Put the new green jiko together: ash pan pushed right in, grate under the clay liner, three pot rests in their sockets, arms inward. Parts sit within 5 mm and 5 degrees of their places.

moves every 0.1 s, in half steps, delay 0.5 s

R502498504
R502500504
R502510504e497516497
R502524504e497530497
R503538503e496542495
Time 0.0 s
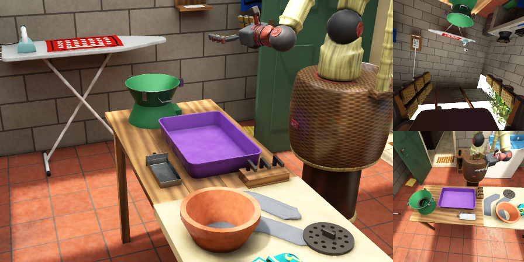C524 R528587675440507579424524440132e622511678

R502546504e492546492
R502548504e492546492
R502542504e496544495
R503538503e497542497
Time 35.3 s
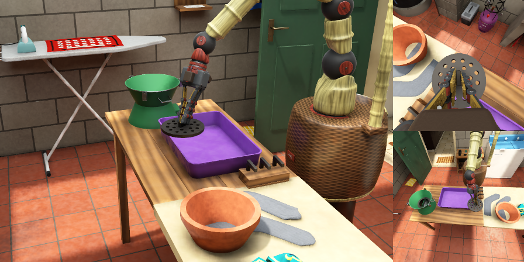C524 R488660651471589464422500563012e589532690

R465486611499540503500
R468488614501540502500
R474490613501540502500
R477488614501538502500
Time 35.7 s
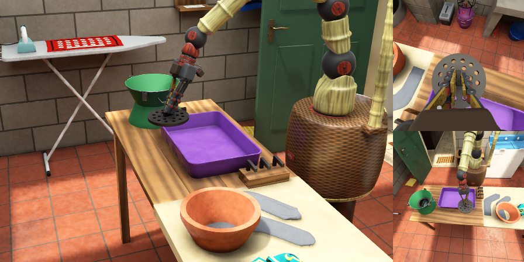C524 R475659672462589473442500581012e585533696

R486490615500538500500
R488488616501540502500
R491488617501540502500
R495488615501538502500
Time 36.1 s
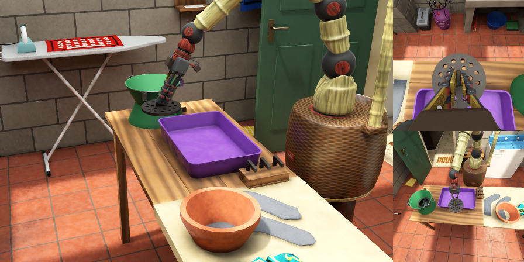C524 R468658696456588485467500594012e583533702

R497488614501538502500
R497486614502538504500
R499488616501538502500
R497486614501538502500
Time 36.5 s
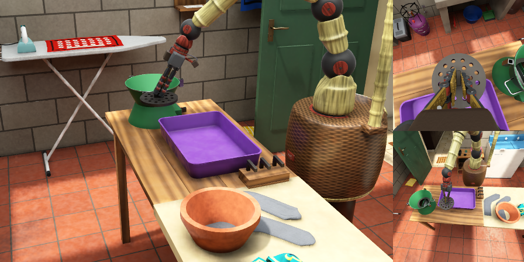C524 R465659720454589498495500600012e581534709

R495488615501540502500
R492488614502540504500
R487488612501538502500
R483486609501538502500
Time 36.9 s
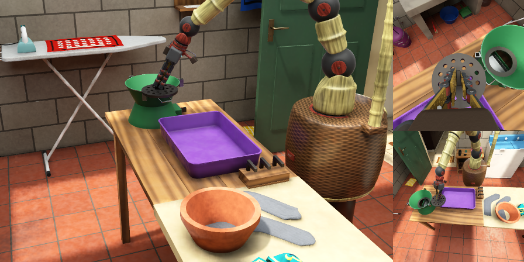C524 R464659744455589510522500597012e579536715

R479486598503534503500
R478486581503528503500
R480484556502522504500
R485484537501514502500
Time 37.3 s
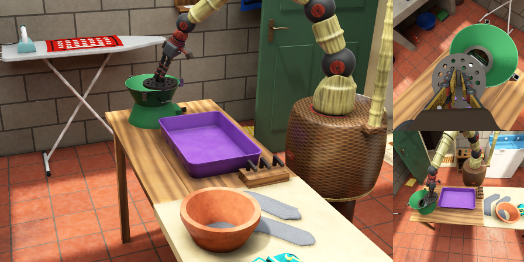C524 R462659768460589522549500587012e575541723

R493486518501508502500
hold
hold
hold
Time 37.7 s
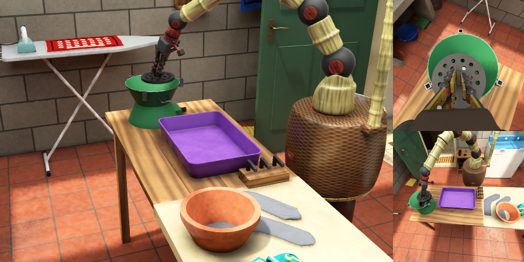C524 R458659786466589531566500575012e569548729

hold
hold
R505488496
R504486494
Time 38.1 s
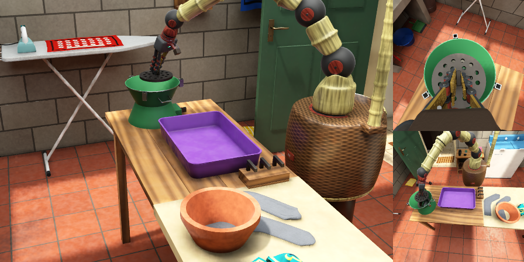C524 R456659789467589532569500572012e567549730

hold
hold
hold
R496502510503500501500
R485518522
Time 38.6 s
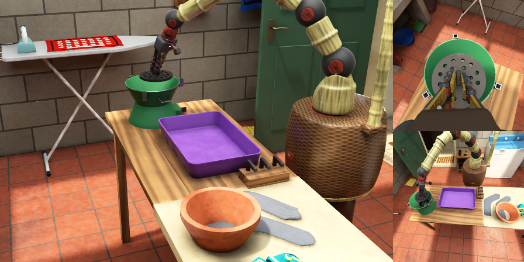C524 R456658788467589532569500572012e568549730

R480546530
R479566528
R490584517
R499586503
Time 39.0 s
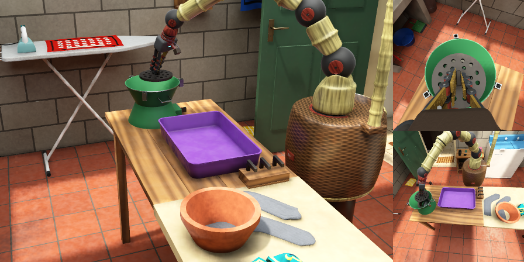C524 R456659789466588533569500572012e567550730

R507574495
R508556492
R505536496
R503528497500498500520
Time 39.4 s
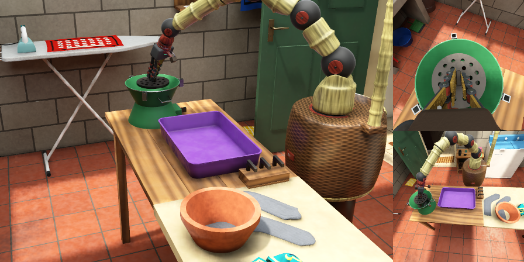C524 R451674795467588533569499572012e560561735

R504512498
hold
hold
hold
